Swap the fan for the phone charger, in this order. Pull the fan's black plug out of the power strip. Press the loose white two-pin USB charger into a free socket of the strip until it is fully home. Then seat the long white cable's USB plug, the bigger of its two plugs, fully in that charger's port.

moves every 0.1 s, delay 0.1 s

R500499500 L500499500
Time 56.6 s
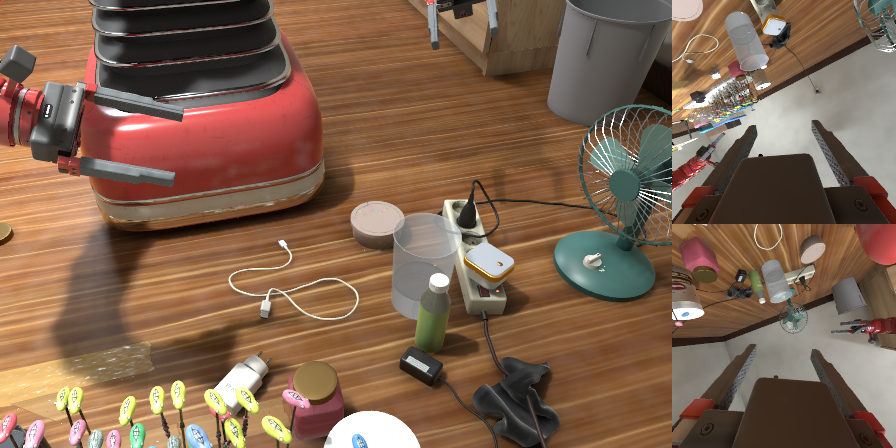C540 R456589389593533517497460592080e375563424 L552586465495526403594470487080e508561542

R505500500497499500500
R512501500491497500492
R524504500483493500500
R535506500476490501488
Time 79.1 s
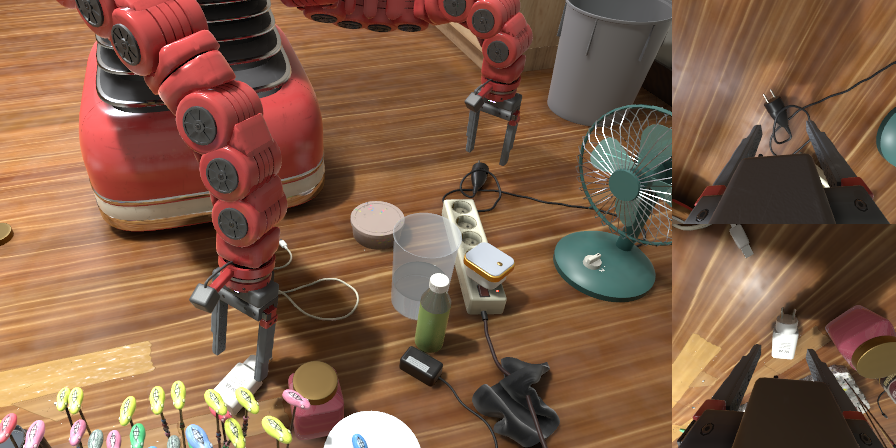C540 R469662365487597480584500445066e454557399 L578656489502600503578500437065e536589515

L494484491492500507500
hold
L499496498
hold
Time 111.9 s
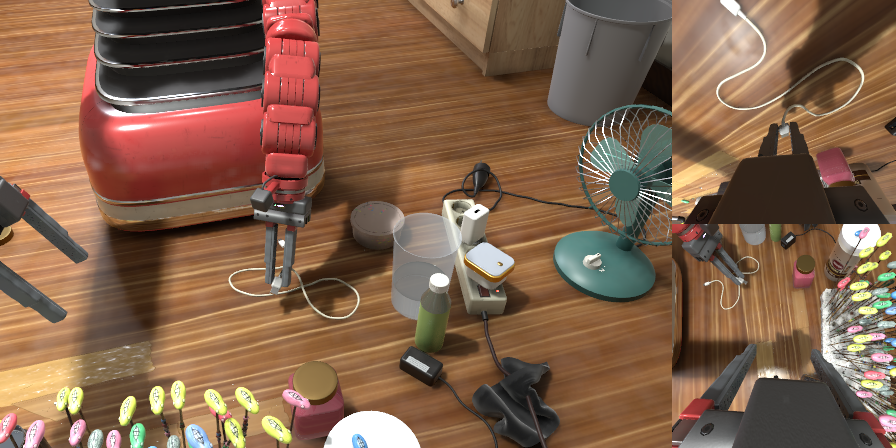C540 R426618360543590506509502400080e382523390 L480663406491593464596498473016e483585478

L537477525498537484500
L538478525498538484500
L538479524498537483500
L538482525498536481500
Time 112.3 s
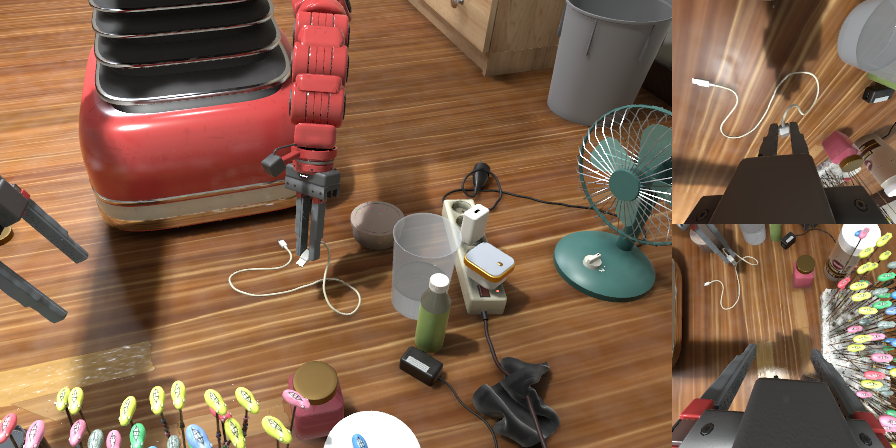C540 R426618360543590506509502400080e382523390 L492655414494593465575481436016e495581486

L538483523497535479500e539475523
L538484522495534478500e537473524
L539486522495533477500e535471525
L538487521494533477500
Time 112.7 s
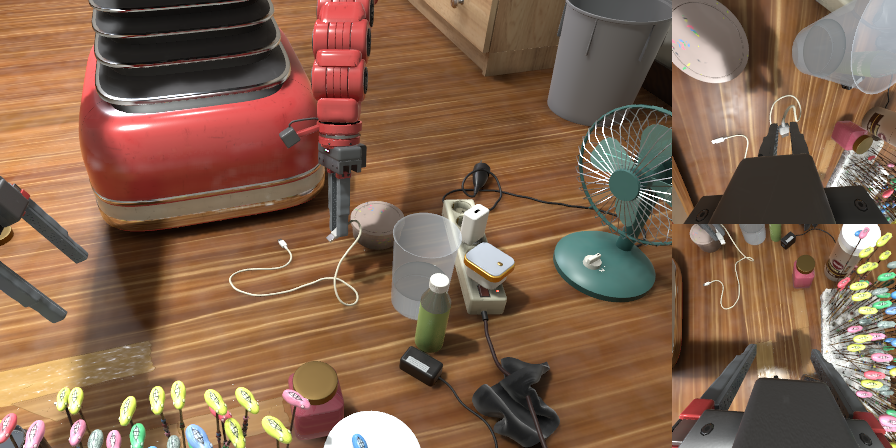C540 R426618360543590506509503400080e382523390 L505650423502593463538465414016e508574494

L538487520494533476500e523475527
L538487519494533476500e515480530
L538488517494532476500e509485532
L540489516494531475500e505491532
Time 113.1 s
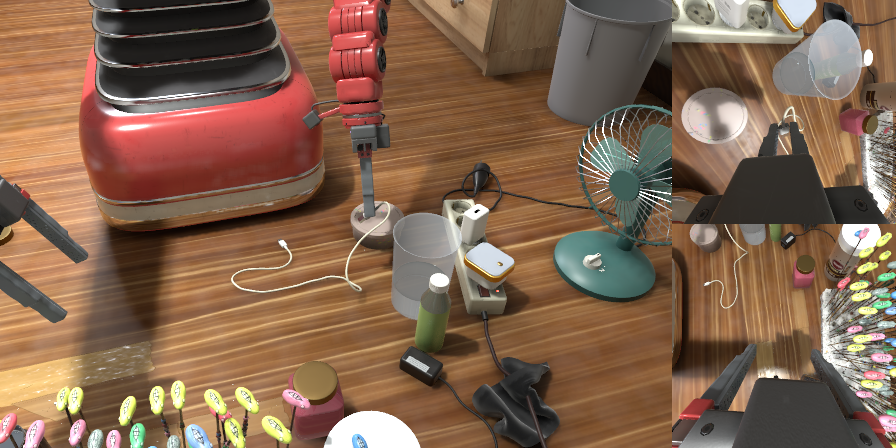C540 R426618360543590506509502400080e382522390 L518646430511589455492456411016e517565503

L542490514494529473500e500497532
L544491512494526471500e493504533
L547492511493524469500e491511531
L549493509493523468500
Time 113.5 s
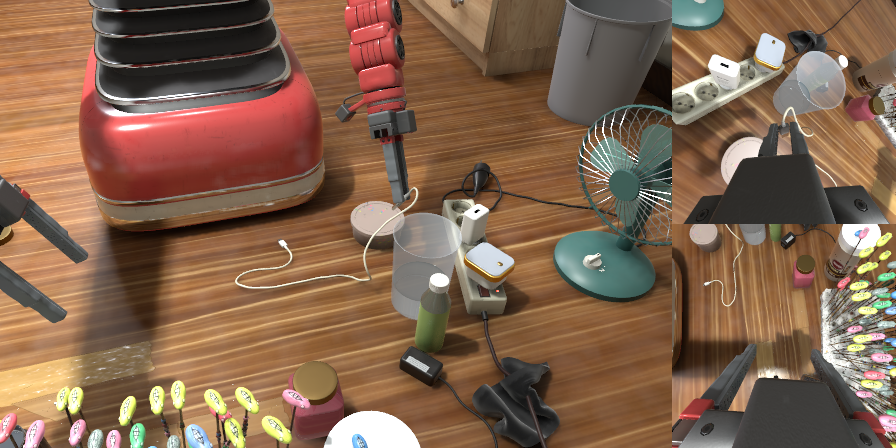C540 R426618360543590506509502400080e382523389 L532643434521581445450460423016e518562514

L549492507493523467500
L547492505493523467500
L545494505493521468500
L540495503493520471500
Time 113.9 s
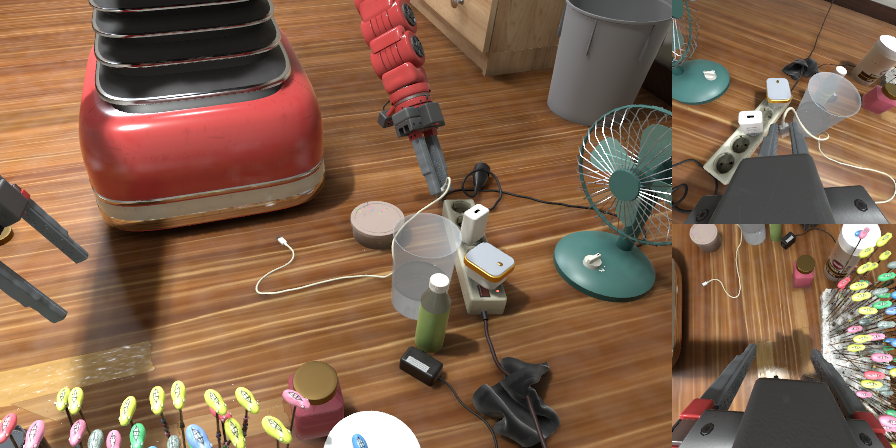C540 R426618360543590506509502400080e382522389 L548640437532566432420480443016e516566522

L533499503494516477500
L525504503497510486500
L519507500498504493500
L515509498
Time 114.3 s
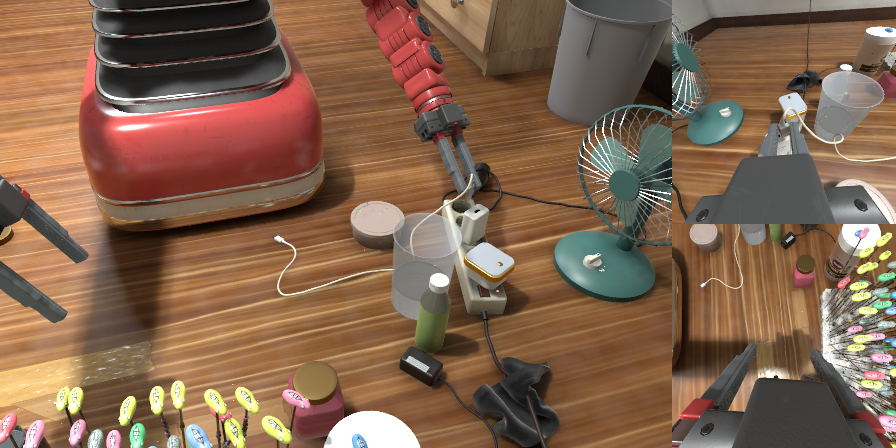C540 R426618360543590506509502400080e382522389 L560641438534554423409499459016e514573524

L513509499500500499500
hold
hold
hold
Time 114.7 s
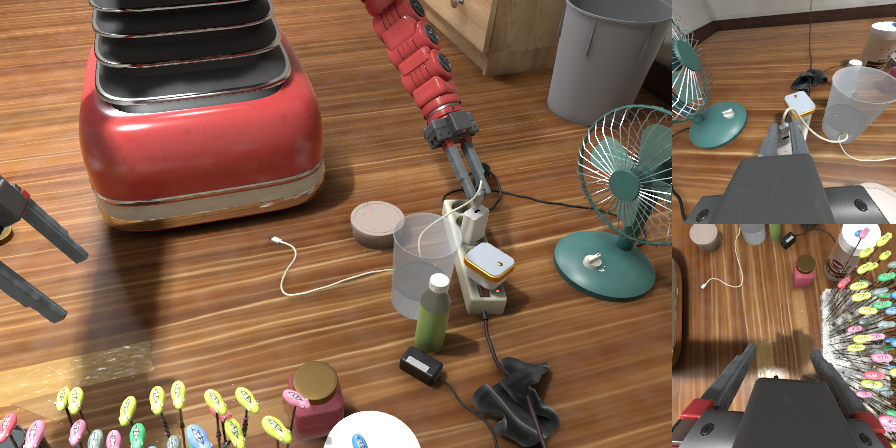C540 R426618360543590506509502400080e382522389 L563644438534553423408501460016e516575521

hold
hold
hold
hold
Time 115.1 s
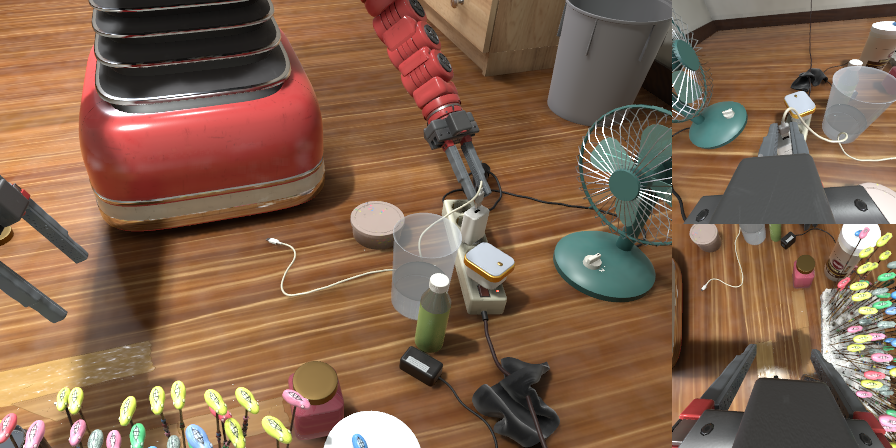C540 R426618360543590506509502400080e382522389 L563644438534553423408501460016e516575521

L499498499
hold
hold
hold
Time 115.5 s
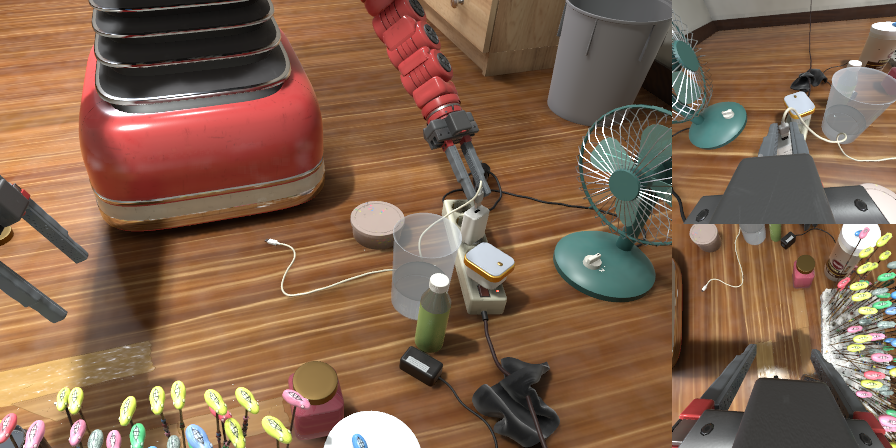C540 R426618360543590506509502400080e382522389 L563643437534553423408501460016e516575521

hold
L500500501499500497500
L500501501498500494500
L499502501496500489500
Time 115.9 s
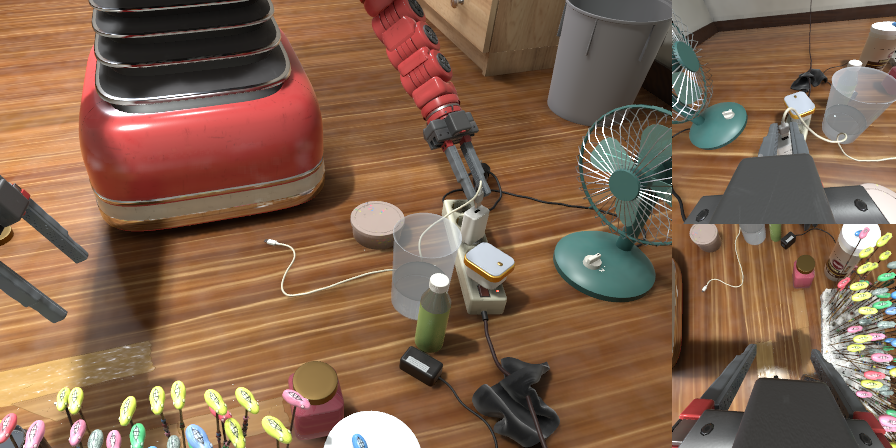C540 R426618360543590506509502400080e382522389 L563643437535553423408502460016e515576521

L499502501495500485500
L498502501495499485500
L498500499495500487500
L499501500497500491500
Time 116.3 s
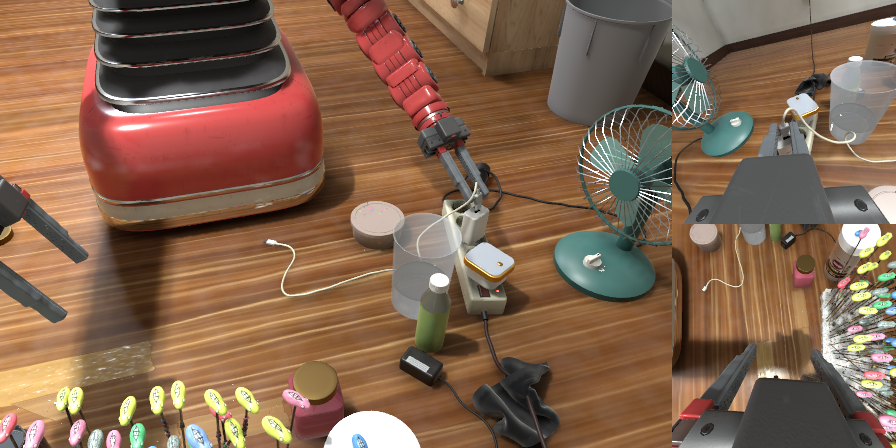C540 R426618360543590506509502400080e382522389 L563644437543542420410514459016e506583519

L499502500
L500502500
L500501499
L500501500
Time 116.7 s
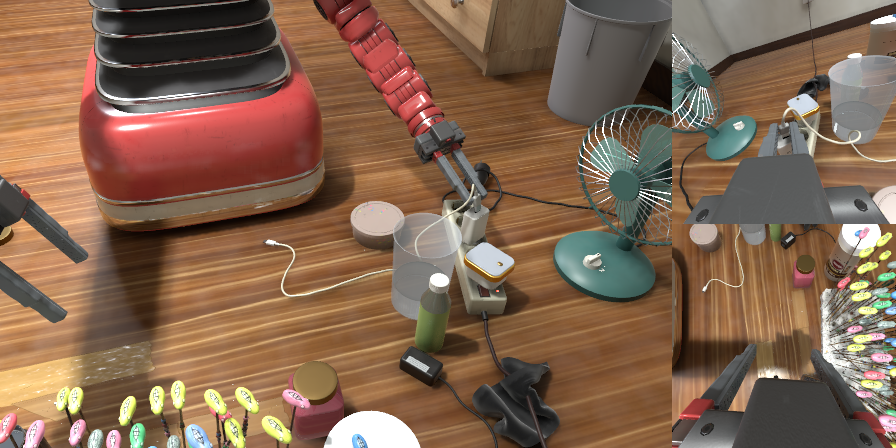C540 R426618360543590506509502400080e382522389 L562645438545538420411519459016e502586516

hold
L499501500
L498500500
L498500500
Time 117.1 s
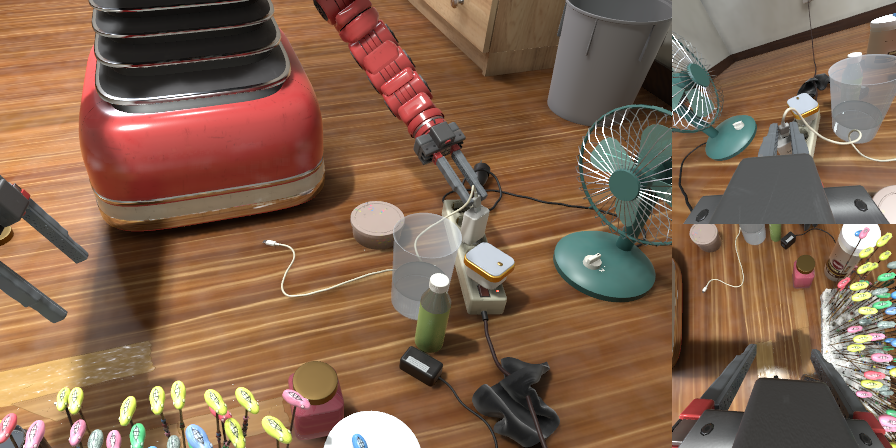C540 R426618360543590506509502400080e382522389 L562646438545538420411519459016e502587516

L497500500
L499501500501500503500
L500501500503500508500
L502501499505500512500
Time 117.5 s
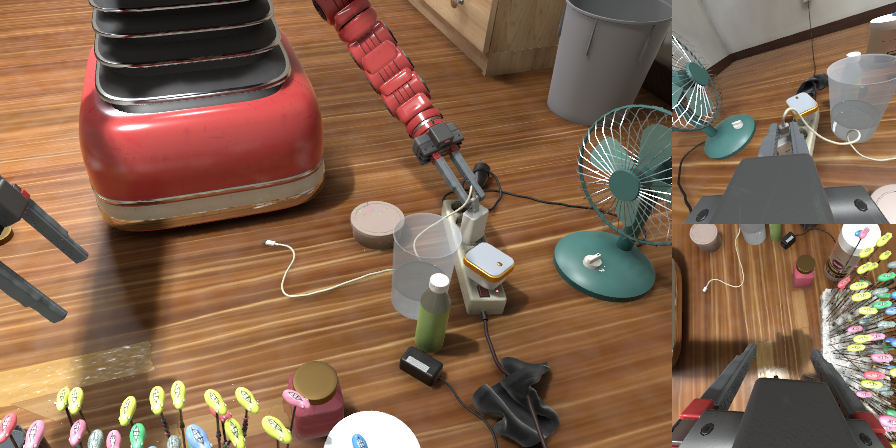C540 R426618360543590506509502400080e382522389 L562646438545539420411518459016e502587516

L503501499506500514500
L503501499505500514500
L504502500505500514500
L504502499504500511500
